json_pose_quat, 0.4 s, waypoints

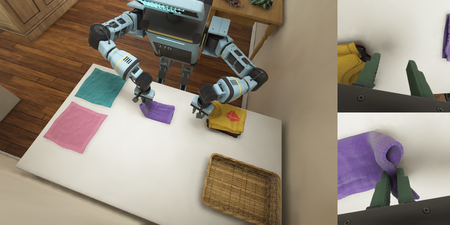R 484 -53 88, -1 -6 -100, 0 -100 6, 12. L 492 282 146, 0 -1 -100, -31 -95 1, 45. Base. Camera 962 215 969, -45 -10 -88, -31 95 5
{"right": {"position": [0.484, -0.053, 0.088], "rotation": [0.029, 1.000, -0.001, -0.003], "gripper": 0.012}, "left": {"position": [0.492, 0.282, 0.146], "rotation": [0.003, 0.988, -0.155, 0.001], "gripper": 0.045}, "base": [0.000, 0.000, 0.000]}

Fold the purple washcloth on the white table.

{"right": {"rotation": [0.030, 1.000, -0.001, -0.003], "gripper": 0.006}, "base": [0.000, 0.014, 0.000]}
